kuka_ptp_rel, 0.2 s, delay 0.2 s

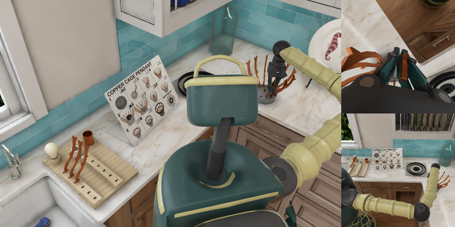R joints 109 72 72 88 -82 -93 -146, 720 -606 140, -5 2 -100, 31 95 0, 5. Torso joints 673. Base. Camera -445 258 1143, 72 -19 -66, -24 -97 1

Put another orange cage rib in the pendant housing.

PTP_REL {A1 -0.01, A2 -0.03, A3 0.00, A4 -0.09, A5 0.05, A6 0.03, A7 -0.04}
GRIP(33.4)
